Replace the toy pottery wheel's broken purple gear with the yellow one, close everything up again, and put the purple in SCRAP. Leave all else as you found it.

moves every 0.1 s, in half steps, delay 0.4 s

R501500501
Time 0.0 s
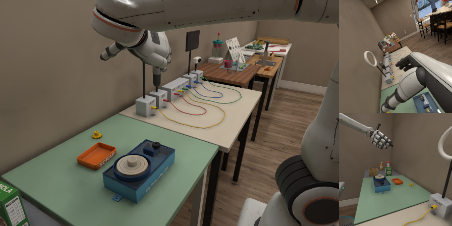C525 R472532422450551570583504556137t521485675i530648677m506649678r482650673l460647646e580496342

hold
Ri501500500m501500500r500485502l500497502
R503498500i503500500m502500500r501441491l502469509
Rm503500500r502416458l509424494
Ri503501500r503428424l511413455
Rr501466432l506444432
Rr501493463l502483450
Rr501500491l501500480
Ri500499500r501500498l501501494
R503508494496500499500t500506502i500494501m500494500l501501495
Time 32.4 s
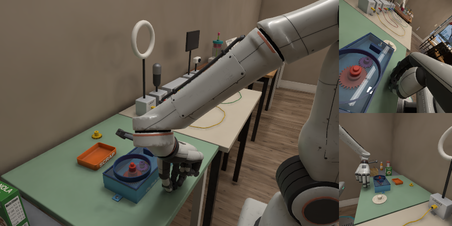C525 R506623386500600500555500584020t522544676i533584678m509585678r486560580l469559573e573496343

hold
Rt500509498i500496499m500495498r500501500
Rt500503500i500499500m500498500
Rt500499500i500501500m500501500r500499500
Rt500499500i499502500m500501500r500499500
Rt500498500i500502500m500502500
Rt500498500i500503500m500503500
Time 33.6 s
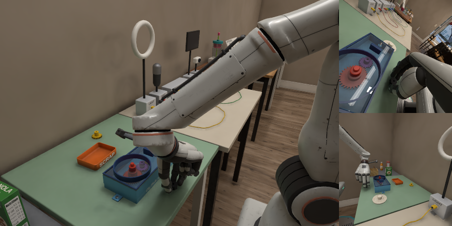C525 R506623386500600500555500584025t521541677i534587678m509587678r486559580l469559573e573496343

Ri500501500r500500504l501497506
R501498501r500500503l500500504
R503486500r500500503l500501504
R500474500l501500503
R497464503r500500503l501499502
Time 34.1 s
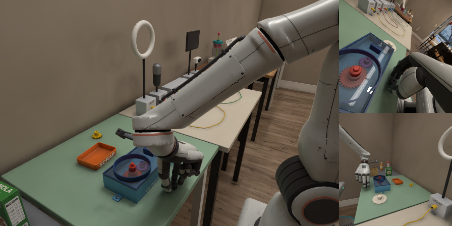C525 R506623386500600500555500584030t521541677i534591678m509592678r486557587l469557578e573496343

R491460511501498501500r499500503
R480452528503498503500l500500501
R466446545503498506500
R456448558504496507500
R453456563506494509500
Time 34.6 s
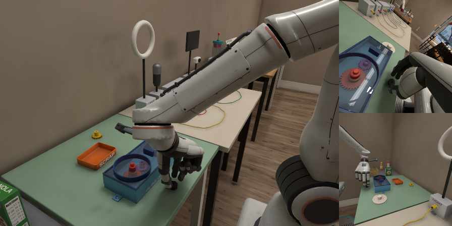C525 R506618386500600500555501584030t521541677i534592678m509592678r486557591l470556584e577496342

R453466563506496509500
R456478558506498506500
R466494542504498504500
R479502527
R491502514
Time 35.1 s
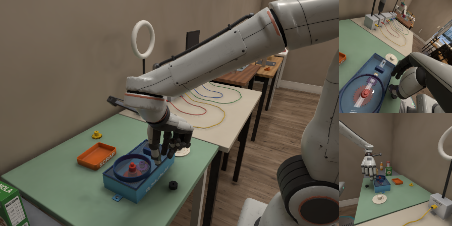C525 R496605399494600502552501586030t521541677i534592678m509592678r486557594l469556585e577496342

hold
hold
hold
R493506501501500501500t500503500i500497500m500496500
R486514506i500499500m500498500
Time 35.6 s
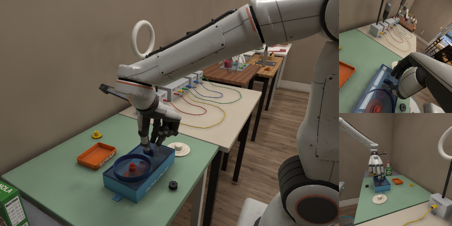C525 R488602410491600504550501586030t521541677i534592678m509592678r486557594l469556585e570497345

R487520507t500507498i500497499m500496498r500500498l501500498
R493522504t500501500i500499500m500499500r501500500l501499500
R499520501t500505499i500497500m500497499r500500499l501500499
R501516499t501508498i499495499m499495499r500501496l500500496
R503510500t500498500i500501500m499500500r500500501l500500501
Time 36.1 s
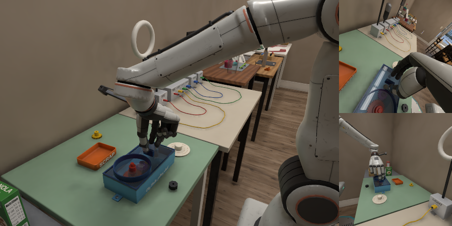C525 R486604410491599505550500586026t521543677i534590678m509590678r486557594l469556585e568497346

Rt500496501i500501500m500502501r500500502
Rt499494502i501502501r500500503l500500503
hold
Rt500499501i500499500m500498500
Rt500503500i500495500m500495500
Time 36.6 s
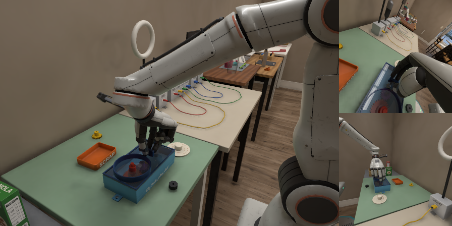C525 R485609411491599505550500586014t522550675i533586677m508585677r486557590l470556582e565497347

Rt500504500
Ri500496500m500495500
Rt500503500i500495500m500495500
Rt500498500i500495500m500495500
Ri500495500m500499500
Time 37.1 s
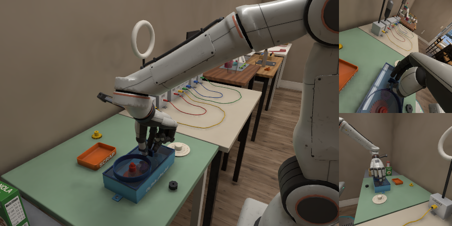C525 R485609411491599505550500586017t522548676i534586678m509585678r486557593l469556585e565497347

Rt500501500i499500500m500499500
Rt501513497i498495498m500494497r500500498l501500498
Rt502524493i498490496m499489495r500500496l501501496
Rt503530488i497485494m499485492r500500496
Rr500500496l501501496
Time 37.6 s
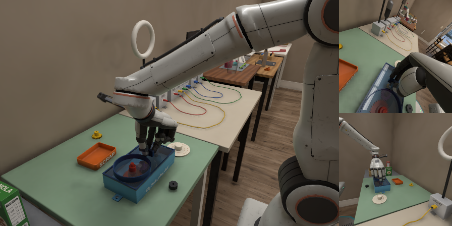C525 R485609411491599505550500586011t522548676i534580678m509581678r486557593l469556585e565497347

Rt503529489i497485494m499485493r500500496l501501497
Rr500500496l501501497
Rr500501496l500501497
R500496500r500501496l500501497
R500486500
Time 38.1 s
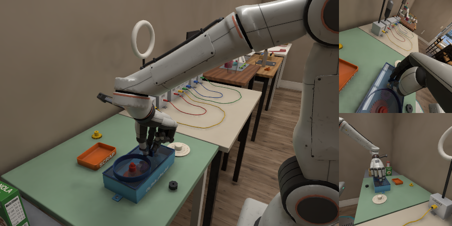C525 R485609411491599505550500586006t522552676i533579678m509580678r486557589l470557580e565497347

R503474500r499501496l500501497
R503466500
R501464501r499501497l500501497
R500462511r500502498
R500464528500502500500
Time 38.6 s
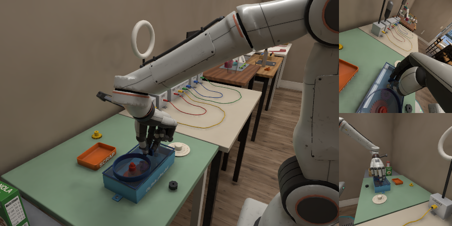C525 R485607411491599505550500586006t522552676i534579678m509579678r486558583l470558575e565497346

R500470557500508500500
R498476581500512500500
R498484595500514500500
R498492600500518500500
R499502599501518501500
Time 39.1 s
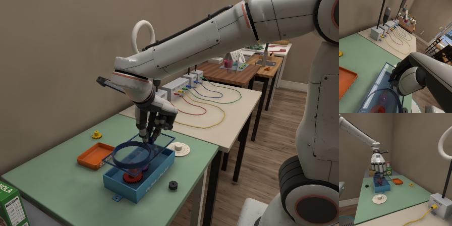C525 R485597415491599506552500586006t522552676i534579678m509579678r486560579l469560572e568497346

R499510599503518500500
R498524595503520500500
R496540588501518501500
R498560572501516501500
R501570552504514501500
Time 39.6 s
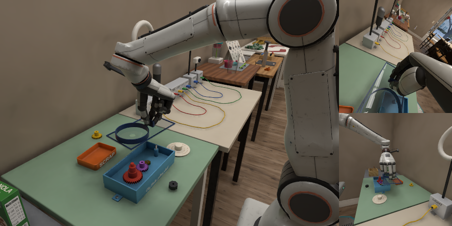C525 R484596442492600506564501577006t522552676i534579678m509579678r486560579l469560572e557500355

R501566530504510501500
R500554511503506500500
R500538500
R500526497501500501500
R503512497
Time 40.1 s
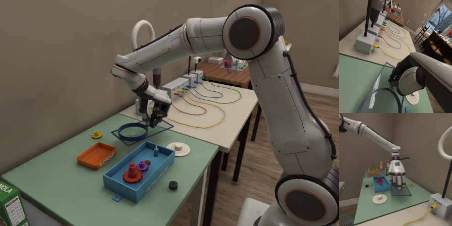C525 R484610462493600507575500566006t522552676i534579678m509579678r486560579l469560572e543509370

hold
hold
hold
hold
R500502500
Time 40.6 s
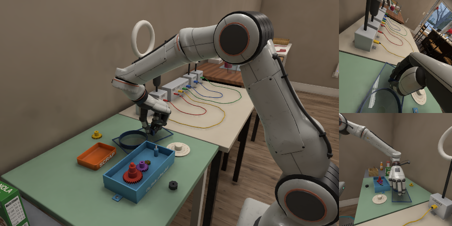C525 R484619463493599508576500565006t522552676i534579678m509579678r486560579l469560572e539512374

R500506500
R501510499
R503508497
R501508499
R500508500
R503510500
R501498499
